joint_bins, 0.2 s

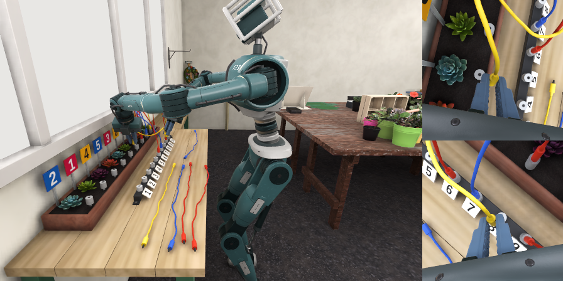R joints 83 54 -104 116 63 -50 18, 461 -152 105, 35 30 -89, 78 -61 11, 11. L joints 80 25 -88 66 103 -67 -54, 572 63 135, 1 -45 -89, -100 1 -1, 11. Torso joints 428. Base. Camera 241 1014 466, -2 -94 -33, -100 2 1

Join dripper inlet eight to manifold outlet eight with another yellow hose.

115 142 131 127 116 159 132 1 121 108 134 101 147 140 110 1 129 128 128 128
